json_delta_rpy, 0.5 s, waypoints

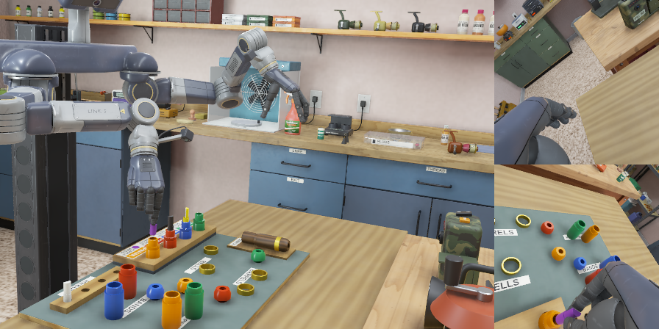R 490 -234 125, -5 6 -100, 71 -70 -7, 0, tips 15 36 124, 16 53 126, 6 45 63, -10 43 56, -22 42 51. L 559 275 316, -1 0 -100, -99 -17 1, 96, tips 15 12 123, 21 -106 124, 4 -106 125, -13 -107 122, -28 -104 102. Base. Camera 1200 -1142 511, -46 86 -22, 88 48 6

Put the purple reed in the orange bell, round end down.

{"right": {"position": {"x": -0.8, "y": 0.5, "z": -5.8}, "rotation": {"roll": -1.3, "pitch": -3.6, "yaw": 0.1}, "grip": 0.01, "thumb": {"thumb_x": 2.7, "thumb_y": 14.9, "thumb_z": -5.0}, "index": {"index_x": 2.6, "index_y": -15.1, "index_z": -5.8}, "middle": {"middle_x": 0.0, "middle_y": -0.3, "middle_z": -0.2}, "ring": {"ring_x": -0.1, "ring_y": 0.3, "ring_z": -0.1}, "little": {"little_x": 0.7, "little_y": -0.8, "little_z": 0.7}}, "left": {"position": {"x": 0.0, "y": 0.0, "z": -0.1}}, "base": {"forward": -0.1, "left": -0.1, "turn_left": 0.0}}
